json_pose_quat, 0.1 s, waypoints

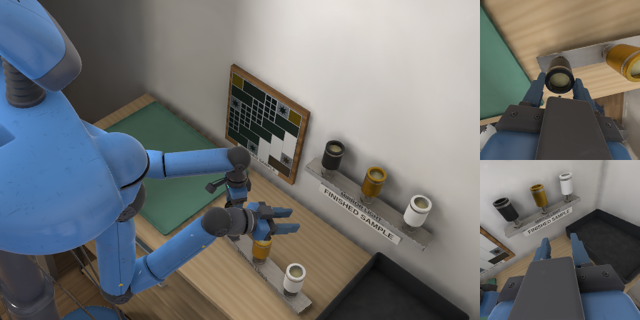R 465 -425 361, 83 -45 -31, -48 -88 0, 42. L 523 -179 148, 1 0 -100, -51 -86 0, 57. Base. Camera -364 -881 1573, 54 42 -73, 68 -73 8
{"right": {"position": [0.465, -0.425, 0.361], "rotation": [0.144, 0.785, -0.201, 0.567], "gripper": 0.042}, "left": {"position": [0.523, -0.179, 0.148], "rotation": [0.001, -0.965, 0.263, -0.003], "gripper": 0.057}, "base": [0.000, 0.000, 0.000]}

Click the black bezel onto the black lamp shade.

{"right": {"position": [0.467, -0.426, 0.360], "rotation": [0.144, 0.786, -0.201, 0.567]}, "left": {"position": [0.523, -0.179, 0.128], "rotation": [0.001, -0.964, 0.264, 0.000], "gripper": 0.044}, "base": [0.000, 0.001, 0.000]}
